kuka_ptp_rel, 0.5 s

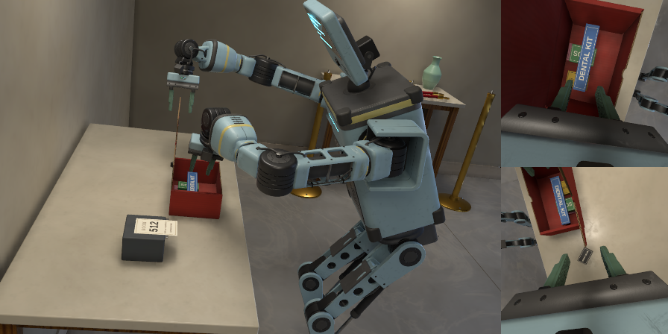R joints 123 23 -82 46 -76 95 -68, 665 -202 1045, -1 32 -95, 100 6 1, 57. L joints 109 25 -81 90 -97 77 -24, 568 45 935, 15 -29 -94, -99 -6 -14, 43. Torso joints 408. Base. Camera 558 1504 1627, -9 -91 -41, -99 3 15

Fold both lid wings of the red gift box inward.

R: PTP_REL {A1 -0.05, A2 -0.06, A3 -0.02, A4 -0.12, A5 -0.01, A6 -0.02, A7 -0.08}
L: PTP_REL {A1 3.78, A2 14.32, A3 -2.80, A4 17.61, A5 -8.09, A6 0.64, A7 1.22}
